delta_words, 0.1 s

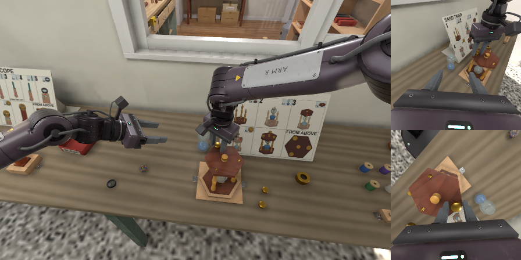R 80 511 399, 0 100 0, -74 0 67, 34. L -121 446 404, 74 53 41, 48 0 -88, 64. Base. Head 6 47. Camera 1520, 0 73 68, 100 0 0

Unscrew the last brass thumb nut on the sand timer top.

R right 0 cw 17 open 5 L right 0 tipaway 0 B500500500
